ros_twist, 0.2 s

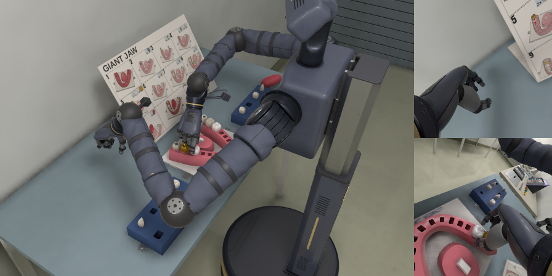R 343 176 87, 0 0 -100, -27 96 0, 22, tips 14 20 125, 15 69 126, 7 45 63, -10 42 56, -22 42 51. L 545 354 127, 0 0 -100, -100 -1 0, 20, tips 15 -22 124, 15 -71 125, 7 -43 74, -10 -40 66, -21 -39 60. Base. Camera -178 998 1020, 37 -64 -68, -86 -50 1

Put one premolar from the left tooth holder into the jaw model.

right_twist: {linear: {x: 0.047, y: -0.150, z: 0.112}, angular: {x: -0.02, y: -0.01, z: -0.66}}
right_gripper: {position: 0.023}
right_thumb: {thumb_x: 0.000, thumb_y: 0.000, thumb_z: 0.000}
right_index: {index_x: 0.000, index_y: 0.021, index_z: -0.002}
right_middle: {middle_x: 0.000, middle_y: -0.005, middle_z: 0.020}
right_ring: {ring_x: 0.002, ring_y: -0.003, ring_z: 0.011}
right_little: {little_x: -0.003, little_y: -0.003, little_z: 0.011}
left_twist: {linear: {x: 0.000, y: 0.000, z: 0.000}, angular: {x: 0.00, y: 0.00, z: 0.00}}
left_gripper: {position: 0.020}
left_thumb: {thumb_x: 0.000, thumb_y: 0.000, thumb_z: 0.000}
left_index: {index_x: 0.000, index_y: 0.000, index_z: 0.000}
left_middle: {middle_x: 0.000, middle_y: 0.000, middle_z: 0.000}
left_ring: {ring_x: 0.000, ring_y: 0.000, ring_z: 0.000}
left_little: {little_x: 0.000, little_y: 0.000, little_z: 0.000}
cmd_vel: {linear: {x: 0.000, y: 0.000}, angular: {z: 0.00}}
